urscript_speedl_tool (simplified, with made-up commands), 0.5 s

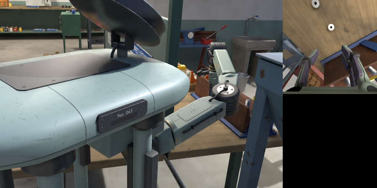R 371 502 1283, 6 100 8, 28 -9 95, 66. Base. Camera 675, 1 36 93, 100 -3 0

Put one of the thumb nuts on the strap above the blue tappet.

speedl(in_tool([0.091, 0.018, 0.122, 0.09, 0.08, -1.15]), a=5)
rq_move(115)
set_base([0.000, 0.000, 0.000])
